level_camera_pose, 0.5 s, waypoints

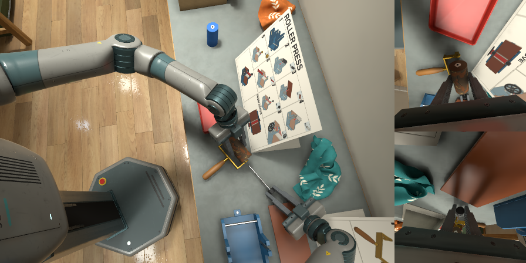R 229 867 10, -44 71 55, -78 0 -63, 24. L 103 816 167, 26 91 -33, 78 0 62, 47. Base. Camera 890, -5 96 27, 100 5 0
R557717253456571555422500437024 L526704292526591467578500562047 B500500500

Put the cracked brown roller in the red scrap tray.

R557717253456571555422500437000 L514694315516591461593500537037
